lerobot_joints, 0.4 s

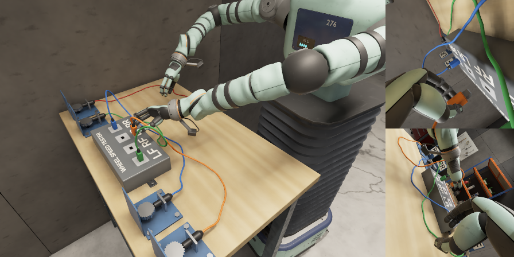R joints 27 76 -36 116 59 -33 19, 496 -277 101, 38 3 -92, 70 64 31, 30, tips 12 18 104, 18 60 105, 4 60 106. L joints 92 12 -109 60 2 -43 61, 671 -93 120, 95 16 -29, -17 99 -2, 12, tips 13 -26 104, 17 -52 105, 4 -51 105. Torso joints 284. Base. Camera 765 490 546, -34 -71 -61, -89 46 -3
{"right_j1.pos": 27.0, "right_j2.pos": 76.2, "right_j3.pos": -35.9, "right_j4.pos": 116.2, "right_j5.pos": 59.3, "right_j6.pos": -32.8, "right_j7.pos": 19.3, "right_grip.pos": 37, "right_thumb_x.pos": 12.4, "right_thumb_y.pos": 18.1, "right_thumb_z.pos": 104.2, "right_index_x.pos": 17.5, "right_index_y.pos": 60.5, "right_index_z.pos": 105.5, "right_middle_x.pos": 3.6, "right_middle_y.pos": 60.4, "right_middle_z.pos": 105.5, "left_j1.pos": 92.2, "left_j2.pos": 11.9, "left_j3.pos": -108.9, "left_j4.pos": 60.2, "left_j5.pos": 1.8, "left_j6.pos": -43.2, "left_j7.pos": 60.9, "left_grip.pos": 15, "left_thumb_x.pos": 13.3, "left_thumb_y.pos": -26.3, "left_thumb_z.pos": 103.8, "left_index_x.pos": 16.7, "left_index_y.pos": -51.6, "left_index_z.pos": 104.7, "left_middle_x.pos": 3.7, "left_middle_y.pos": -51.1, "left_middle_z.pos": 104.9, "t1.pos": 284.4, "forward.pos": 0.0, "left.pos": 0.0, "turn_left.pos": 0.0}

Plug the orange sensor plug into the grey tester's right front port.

{"right_j1.pos": 26.9, "right_j2.pos": 76.2, "right_j3.pos": -35.9, "right_j4.pos": 116.2, "right_j5.pos": 59.3, "right_j6.pos": -32.8, "right_j7.pos": 19.3, "right_grip.pos": 37, "right_thumb_x.pos": 12.4, "right_thumb_y.pos": 17.5, "right_thumb_z.pos": 104.1, "right_index_x.pos": 17.6, "right_index_y.pos": 60.4, "right_index_z.pos": 105.5, "right_middle_x.pos": 3.5, "right_middle_y.pos": 61.0, "right_middle_z.pos": 105.1, "left_j1.pos": 90.7, "left_j2.pos": 8.8, "left_j3.pos": -110.7, "left_j4.pos": 50.9, "left_j5.pos": -4.5, "left_j6.pos": -36.5, "left_j7.pos": 63.6, "left_grip.pos": 0, "left_thumb_x.pos": 13.0, "left_thumb_y.pos": -41.9, "left_thumb_z.pos": 98.3, "left_index_x.pos": 17.2, "left_index_y.pos": -40.6, "left_index_z.pos": 100.7, "left_middle_x.pos": 3.9, "left_middle_y.pos": -44.8, "left_middle_z.pos": 102.4, "t1.pos": 284.7, "forward.pos": -0.1, "left.pos": -0.1, "turn_left.pos": 0.0}
